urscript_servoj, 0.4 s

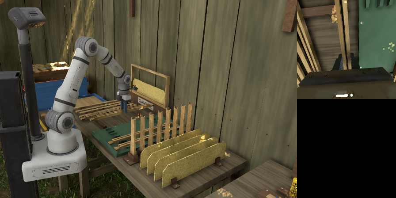R joints -34 24 111 1 45 17, 466 272 86, 0 1 -100, 28 -96 -1, 24. Torso joints 400. Base. Camera 65 -1247 748, 33 88 -34, 94 -34 3
servoj([-0.5872, 0.4157, 1.9297, 0.0115, 0.7901, 0.2955])
rq_move(199)
set_torso([0.400])
set_base([0.000, 0.000, 0.0000])

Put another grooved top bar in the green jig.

servoj([-0.3749, 0.3765, 1.9974, 0.0049, 0.7649, 0.0886])
rq_move(254)
set_base([0.000, 0.000, 0.0001])
